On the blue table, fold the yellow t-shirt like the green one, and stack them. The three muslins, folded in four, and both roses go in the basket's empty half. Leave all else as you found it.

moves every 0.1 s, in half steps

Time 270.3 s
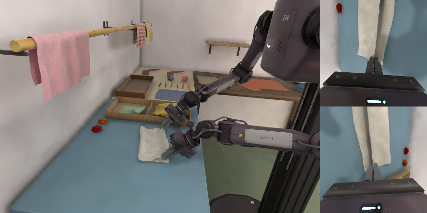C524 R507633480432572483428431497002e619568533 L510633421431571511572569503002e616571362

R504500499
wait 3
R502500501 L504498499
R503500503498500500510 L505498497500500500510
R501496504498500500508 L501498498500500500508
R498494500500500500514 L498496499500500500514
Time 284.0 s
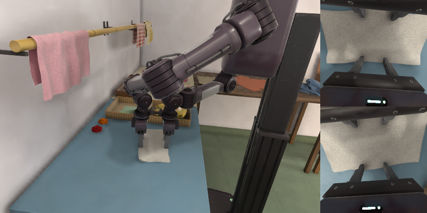C524 R514637451497600500499500600058e588575504 L485637451500600500501500400058e503539385

R503504503500500498490 L502502501500500500490
R503504503502500500490 L503502503500500500490
R501504506502500500490 L501502504500500500490
L501502504
R503504505500500500491 L503502503500500500492
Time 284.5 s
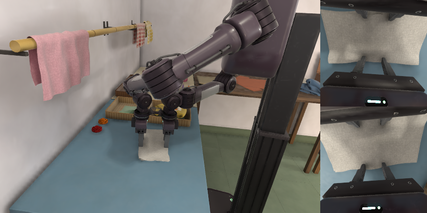C524 R513637451497600500499500600048e588575504 L485637452500600500501500400048e503539386

R503504505 L503502503
R504504507500500500490 L501502504500500500490
L501502504
R504504507500500500490 L501502504
L503502503500500500491
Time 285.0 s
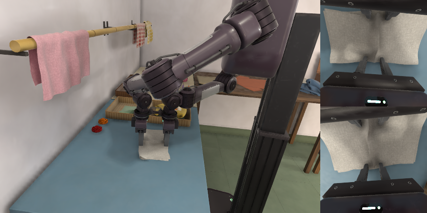C524 R513637452497600499499501600028e588575505 L485637452500600500500500400038e503539386

R503504505502500500503 L503502503
hold
hold
hold
hold
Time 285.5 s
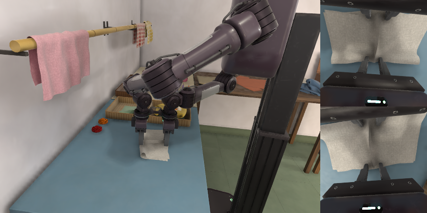C524 R513637453497600500499500600031e588575505 L485637453500600500500500400029e503539387

L502502501500498500503
hold
hold
hold
L502502500500500502497
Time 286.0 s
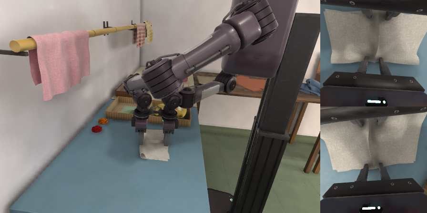C524 R513637453497600500499500600031e588575505 L485637453500600500501500400032e503539387

hold
R503504503500500500493 L502502500500500500492
L502502501
R503504505500500500490 L503502503500500500493
hold
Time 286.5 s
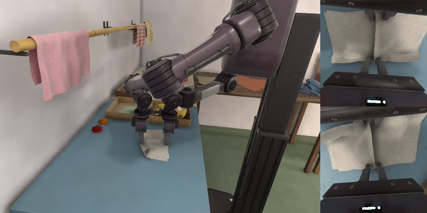C524 R513637453497600499499501600021e589575505 L485637453500600500501500400020e503540387

R503504505502500500493 L502502501500500500495
L503502503
R503504505500500498497 L501502504500500500495
R504504507
R504504507502500500494 L501502504500500500494
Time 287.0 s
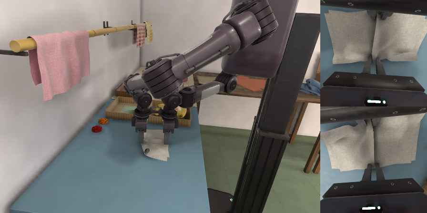C524 R514637453497600499499500600005e589575505 L485637453500600500501500400010e503540387

hold
R501504506500500500495 L501502504500500500495
L501502504500500502495
R503504505 L501502504
R504504507 L503502503
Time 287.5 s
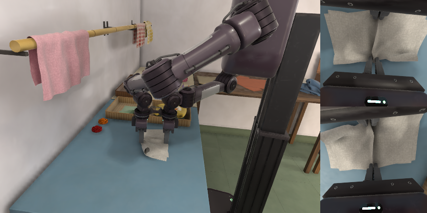C524 R513637454497600500499500600002e589575505 L485637454500600500501500400007e503540388

L501502506
L501502504
hold
hold
R503504503502500500510 L502502500500500500510
R504504501502500500516 L502502500500500500516
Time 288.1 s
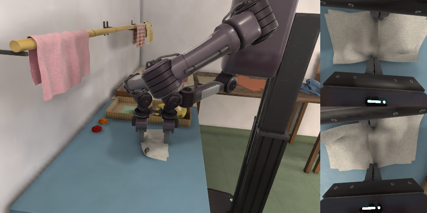C524 R513637454497600500499500600002e589575506 L485637454500600500501500400002e503540388

L501502498
R504504499500500498522 L501502498498500500522
L501502496
R504504499500500500518 L501502496500500500506
R504504499 L503502495
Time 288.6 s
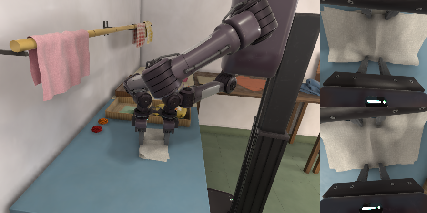C524 R513637454497600500499500600030e589575505 L484637454500600500501500400030e503540388

R502504500500500500506 L503502497500500500506
R501504498 L503502497
R503504497502500500507 L503502495500500500507
hold
R504504499500500500506 L501502496500500500506
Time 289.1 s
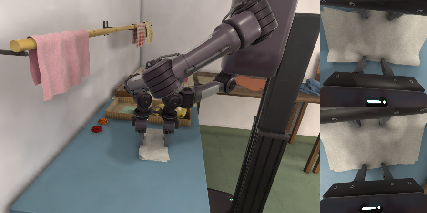C524 R513637453497600500499500600047e588575505 L485637453500600500501500400048e503540387

R503504497 L501502494
R503504497500500498506 L502502493498500500506
R503504497 L503502495
R503504497500500500505 L501502496500500500504
L503502495
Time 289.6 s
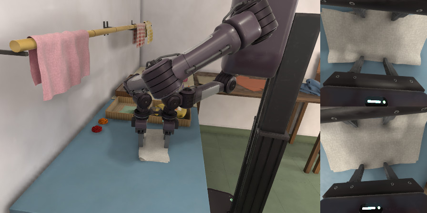C524 R513637452497600500499500600058e588575505 L485637452500600500501500400057e503539386

R502504500 L503502495
R503504497
L501502496
hold
hold
hold
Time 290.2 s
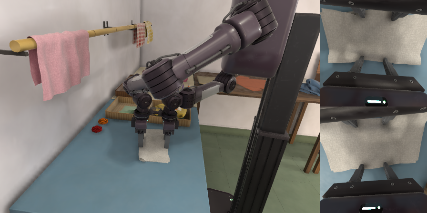C524 R513637451497600500499500600058e588575504 L485637451500600500501500400057e503539386

R502496500
R504492501
R513492501501494496500
R519496504500490492500
R515502503501492494500
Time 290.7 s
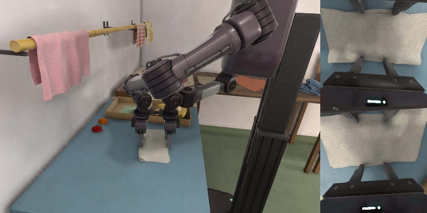C524 R516636452501600500495500600058e589575504 L485637451500600500501500400057e503539386

R507508502
R502508501
R500506500
R502506501
hold
hold
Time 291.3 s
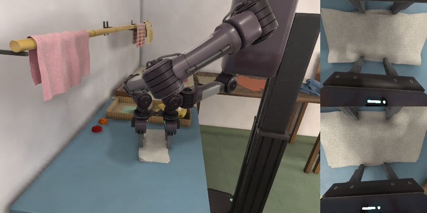C524 R516637451501600500494500600058e589575504 L485637451500600500501500400057e503539386

R503504503500502498495
R503504503500500498490
R503504505500500500490
R503504505500500500490
R503504505500500500497
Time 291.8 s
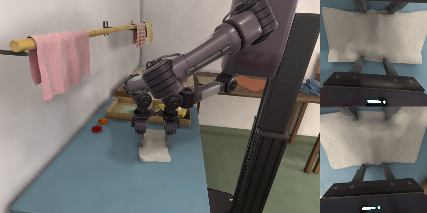C524 R516637452501600500494500600048e589575504 L485637451500600500501500400057e503539386

R503504505500500500492
hold
R503504505500502498490
R502504508
R504504507502500500500
hold
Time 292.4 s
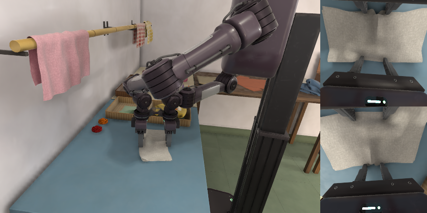C524 R516637453501600500494500600038e589575504 L485637451500600500501500400057e503539386

hold
hold
hold
L502502500500500502496
L502502500500500502490
L502502501500500500490
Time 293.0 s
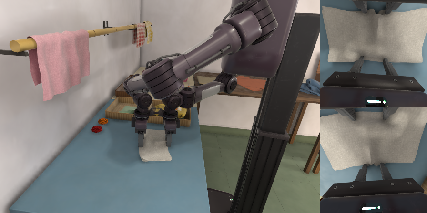C524 R516637453501600500494500600038e589575504 L485637451500600500501500400058e503539385

hold
R503504503 L503502503
hold
L503502503500500500490
L501502504500500500490
